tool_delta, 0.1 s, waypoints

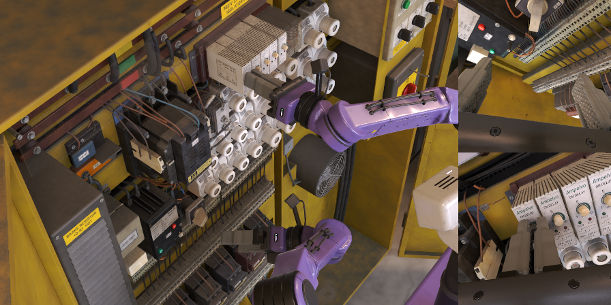R -3 925 1010, -75 0 66, 64 23 73, 8. L -55 1259 854, -95 26 20, 32 87 38, 94. Camera 2351, -4 75 66, 100 6 0

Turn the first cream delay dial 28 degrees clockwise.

R500500500500500499492 L500500500499501500500
